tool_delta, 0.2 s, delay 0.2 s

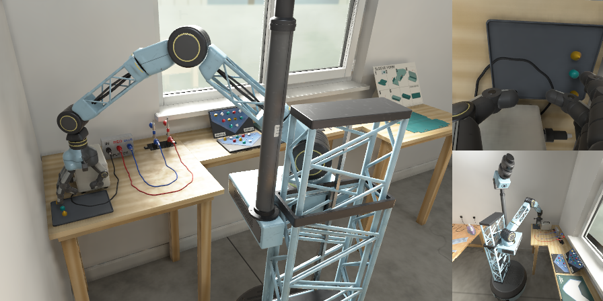R -493 717 1061, -1 100 1, -90 0 -44, 41, tips 0 -25 158, 30 91 178, 0 39 169, -30 91 178. Base. Camera 773, 1 46 89, 100 -3 0

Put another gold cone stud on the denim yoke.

R500508502500500500502t500500500i500500500m500502501r500500500 B500500500
